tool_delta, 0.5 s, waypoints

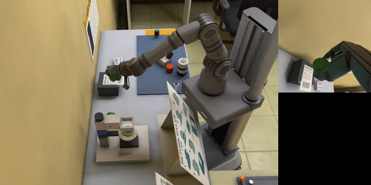R -150 976 923, -8 94 34, -90 -22 38, 21, tips 13 16 104, 12 61 105, 5 37 53. Base. Camera 1225, -2 76 64, 100 3 0

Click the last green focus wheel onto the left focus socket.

R668438387481469473485t501518496i502482496m500500500 B500500500
